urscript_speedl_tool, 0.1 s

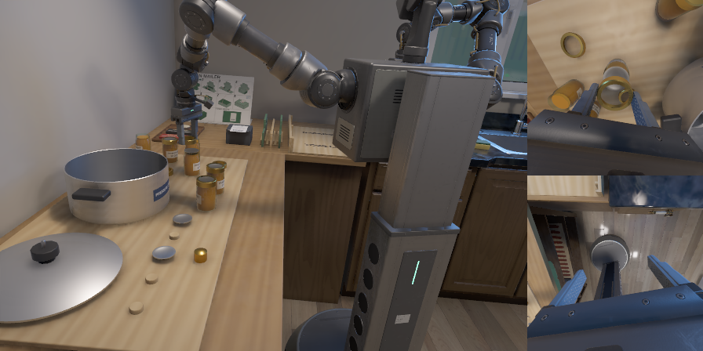R 531 173 1374, 0 100 0, 98 0 19, 110. L -244 362 1202, 3 100 4, -48 5 -87, 58. Base. Camera 508, 2 37 93, 100 -7 0

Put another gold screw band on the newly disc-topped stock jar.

speedl(in_tool([0.000, 0.000, 0.000, 0.00, 0.00, 0.00]), a=5) # right
rq_move(0) # right
speedl(in_tool([0.037, 0.022, 0.049, 0.53, 0.03, 0.00]), a=5) # left
rq_move(149) # left
set_base([0.000, 0.000, 0.00])
